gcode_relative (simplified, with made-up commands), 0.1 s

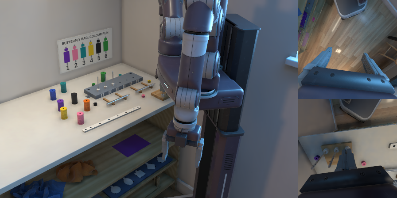R 30 -406 865, -1 0 -100, 79 61 0, 4. L 181 402 1039, 0 -1 -100, -87 50 0, 94. Base. Camera 471 1184 1704, -19 -85 -48, -98 20 4

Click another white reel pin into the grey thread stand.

T1 G91 G1 X0.1 Y0.0 Z0.9 A0.0 B0.0 C0.0 S0.0
